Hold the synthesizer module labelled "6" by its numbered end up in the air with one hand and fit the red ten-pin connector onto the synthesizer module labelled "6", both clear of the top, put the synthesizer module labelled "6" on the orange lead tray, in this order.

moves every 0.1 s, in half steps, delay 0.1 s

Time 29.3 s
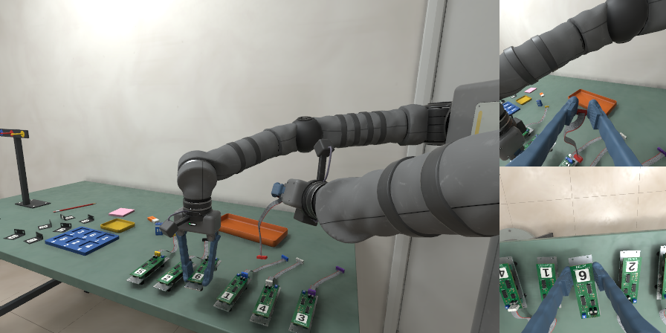C510 R472593385499600500404499529032e540508430 L521541394475518595594530519016e561494260

R523462529519538511500 L501504502521480474500
R525466528519540511500 L499504503518480473500
R525466530520542510500 L502504504518478473500
R525466528520542510500 L500502504516478473500
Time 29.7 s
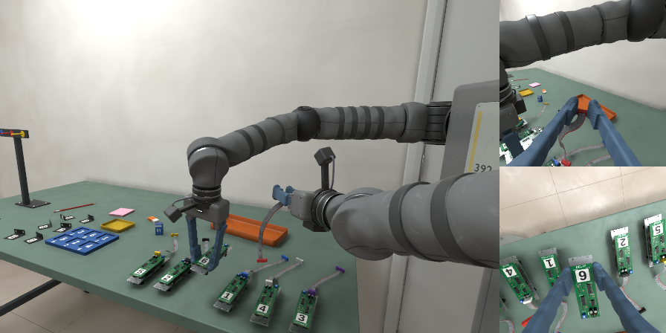C510 R476586390494599511413490548032e541501436 L521542394466510593594512533016e561500259

R525466530520542510500 L502502504516478473500
R525468530520542510500 L500500504515480471500
R525466530520540510500 L502500504515480471500
R525468530520540510500 L500500504512480470500
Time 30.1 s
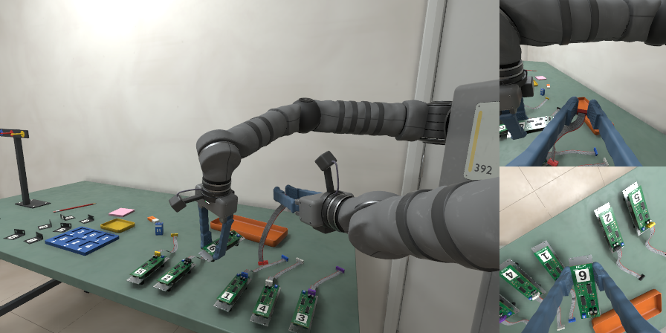C510 R480580395492597524428478566032e541495438 L521542395456508589589493545016e560502261

R525466528521540512500e500478491 L502500504512480470500
R527466529521542512500 L502498504512480470500
R526466527520542510500 L502500504512480470500e493496517
R526466527520542510500 L501498502511480468500e491494518
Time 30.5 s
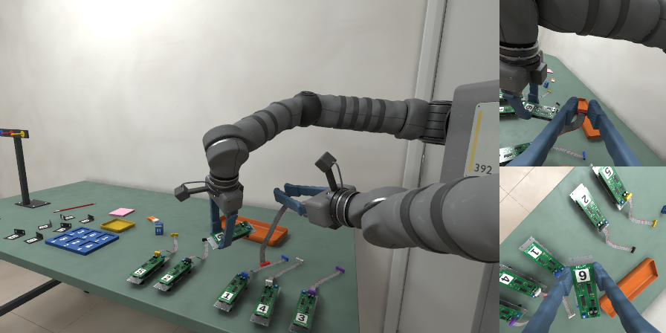C510 R485574400493593537448465578032e541491437 L521542395447510584580473553016e559503263

R527466529520542510500 L499498503511482468500
R526466527520542510500 L499498503511482468500
R527466529520542510500 L499498503511482468500
R526466527520540510500 L499496503511484468500
